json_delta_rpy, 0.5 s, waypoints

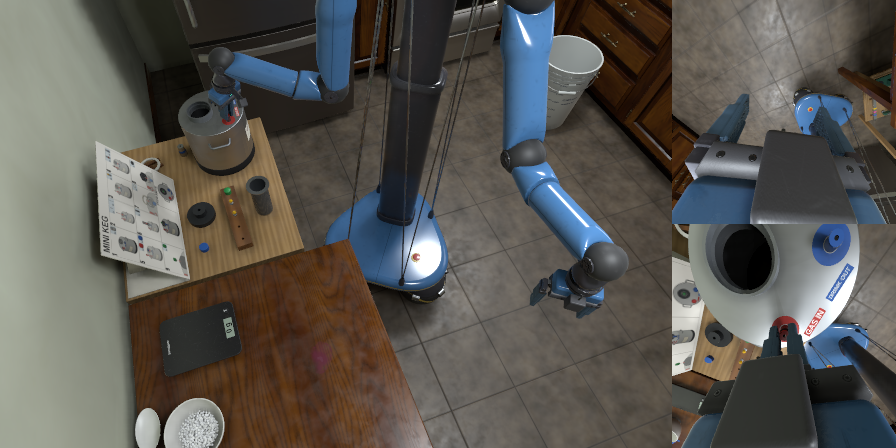R 142 -571 241, -4 -21 -98, -96 29 -2, 13. L 525 472 273, 0 0 -100, 0 -100 0, 94. Base. Camera 1033 118 1250, -50 -18 -85, -30 95 -3

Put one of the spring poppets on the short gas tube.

{"right": {"position": {"x": 0.0, "y": 0.0, "z": 2.0}, "rotation": {"roll": 0.2, "pitch": 0.1, "yaw": 0.0}, "grip": 0.28}, "left": {"position": {"x": 0.1, "y": -0.1, "z": -0.3}}, "base": {"forward": 0.1, "left": -0.2, "turn_left": 0.0}}
